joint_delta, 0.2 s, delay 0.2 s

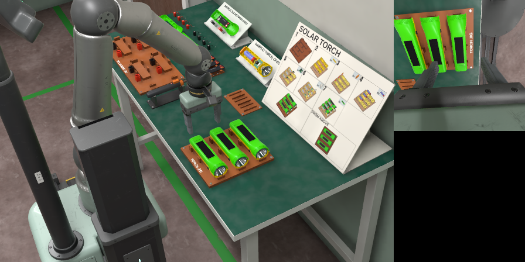R joints 97 6 20 134 -4 40 -76, 107 -330 161, -1 0 -100, -3 100 0, 80. Torso joints 493. Camera -1019 140 1206, 70 -28 -66, -44 -90 -9

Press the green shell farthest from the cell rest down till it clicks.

done
